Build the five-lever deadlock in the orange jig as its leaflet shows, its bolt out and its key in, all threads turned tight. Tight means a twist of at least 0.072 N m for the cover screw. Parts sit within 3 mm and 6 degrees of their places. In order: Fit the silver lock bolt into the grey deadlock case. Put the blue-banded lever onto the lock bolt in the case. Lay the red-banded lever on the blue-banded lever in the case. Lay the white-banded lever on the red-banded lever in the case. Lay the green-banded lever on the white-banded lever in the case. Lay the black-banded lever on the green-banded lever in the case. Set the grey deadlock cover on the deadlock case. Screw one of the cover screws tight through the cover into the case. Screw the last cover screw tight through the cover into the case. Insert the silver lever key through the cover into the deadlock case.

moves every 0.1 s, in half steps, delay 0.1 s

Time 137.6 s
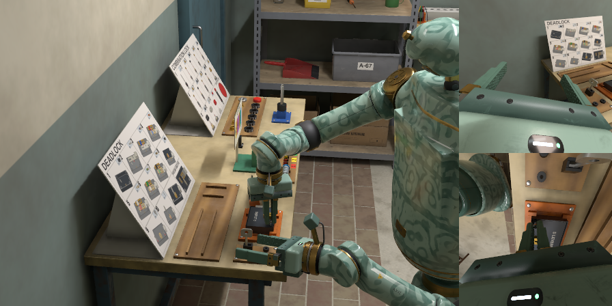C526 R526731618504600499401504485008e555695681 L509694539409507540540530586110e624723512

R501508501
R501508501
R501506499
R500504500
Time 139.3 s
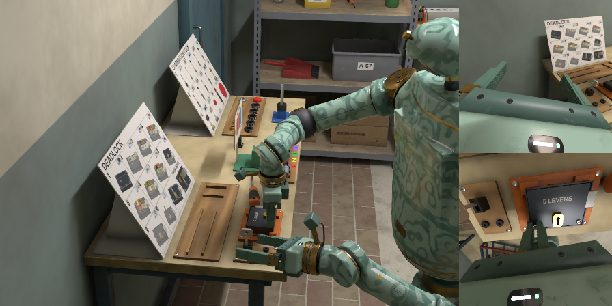C526 R526733618500600500514500599008e552687685 L509694539409507540540530586110e624723512

R500500503501616501500
R500500503500616500500
R500500503499616501500e495486506
R500500503501616501500
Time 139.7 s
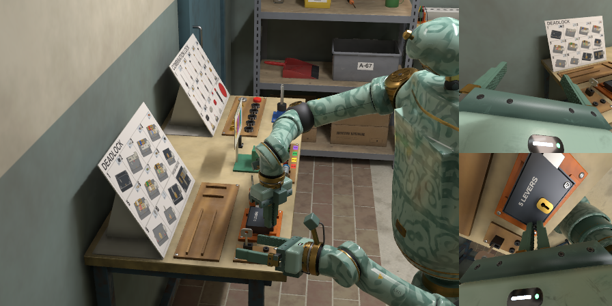C526 R526733618500600500584500553008e550682686 L509694539409507540540530586110e624723512

R500500503501616501500
R500500503501616501500
R502500504501614501500
R502500504500616500500e497486503
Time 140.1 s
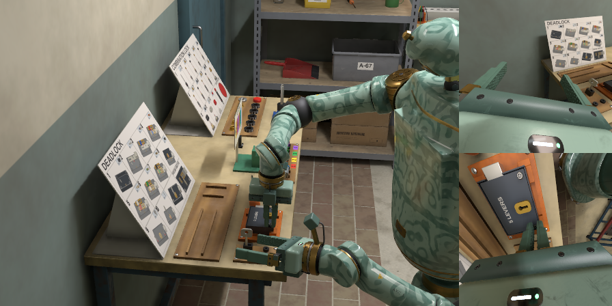C526 R526733618500600500596500471008e548678686 L509694539409507540540530586110e624723512

R502500504500616500500
R502500504501616501500
R502500504501616501500
R502500504501616501500
